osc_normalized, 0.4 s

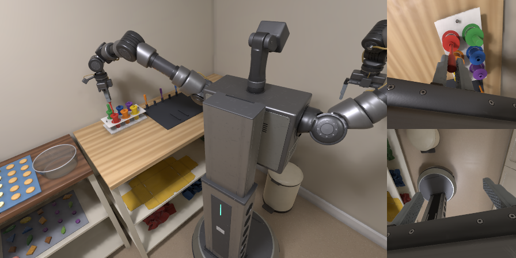R 427 -310 272, 0 0 -100, 0 -100 0, 110. L -131 802 213, 0 0 -100, 63 78 0, 15. Base. Camera -635 -289 754, 60 54 -59, 63 -77 -7

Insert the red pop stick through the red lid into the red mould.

[0.000, 0.000, 0.000, 0.000, 0.000, 0.000, -1.00, 0.002, -0.004, -0.034, 0.000, 0.000, 0.000, 0.83, 0.000, 0.000, 0.000]
